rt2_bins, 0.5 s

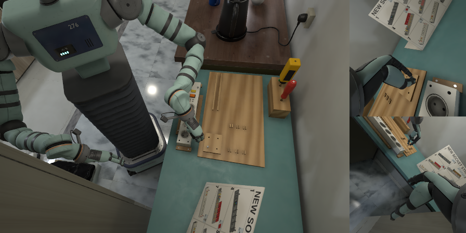R 439 -50 109, 0 0 -100, 47 88 0, 81, tips 13 -10 103, 18 89 104, 3 90 105. L 483 299 90, 5 2 -100, -93 -35 -5, 1, tips 13 -30 104, 14 -49 105, 5 -37 61. Base. Camera 769 163 819, -50 12 -86, 38 92 -9

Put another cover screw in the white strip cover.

0 128 128 128 128 128 128 0 128 128 128 128 128 128 128 128 128 99 87 125 127 127 209 255 128 128 128 128 128 128 128 128 128 128 128 128
